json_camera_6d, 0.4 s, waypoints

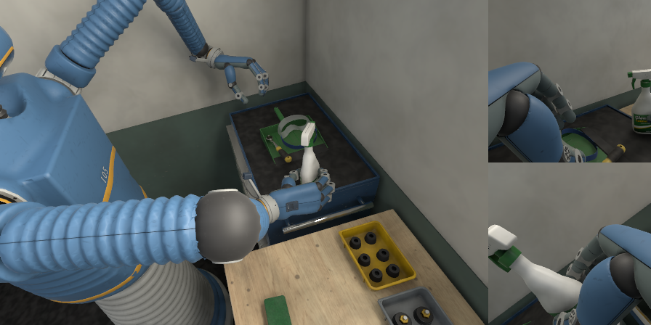R 238 42 992, 40 -40 83, 91 6 -41, 50, tips 27 33 198, 37 109 200, 7 109 200, -22 107 194. L 36 -290 1185, 41 90 14, -87 34 35, 54, tips 26 -35 198, 37 -115 199, 7 -115 200, -22 -115 194. Camera 849, -15 -71 -69
{"right": {"position": [0.238, 0.042, 0.992], "rotation": [-0.108, -0.915, -0.389, 0.912, 0.065, -0.406], "gripper": 0.050, "thumb": [0.027, 0.033, 0.198], "index": [0.037, 0.109, 0.200], "middle": [0.007, 0.109, 0.200], "ring": [-0.022, 0.107, 0.194]}, "left": {"position": [0.036, -0.290, 1.185], "rotation": [-0.268, 0.270, -0.925, -0.871, 0.343, 0.352], "gripper": 0.054, "thumb": [0.026, -0.035, 0.198], "index": [0.037, -0.115, 0.199], "middle": [0.007, -0.115, 0.200], "ring": [-0.022, -0.115, 0.194]}}

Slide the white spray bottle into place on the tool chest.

{"right": {"position": [0.252, 0.007, 1.012], "rotation": [-0.111, -0.853, -0.510, 0.955, 0.051, -0.293], "gripper": 0.035, "thumb": [0.029, 0.061, 0.192], "index": [0.037, 0.093, 0.196], "middle": [0.007, 0.099, 0.197], "ring": [-0.022, 0.102, 0.192]}, "left": {"position": [0.035, -0.290, 1.184], "rotation": [-0.268, 0.270, -0.925, -0.871, 0.343, 0.353], "gripper": 0.055, "thumb": [0.026, -0.035, 0.198], "index": [0.037, -0.115, 0.200], "middle": [0.007, -0.115, 0.200], "ring": [-0.022, -0.115, 0.194]}}
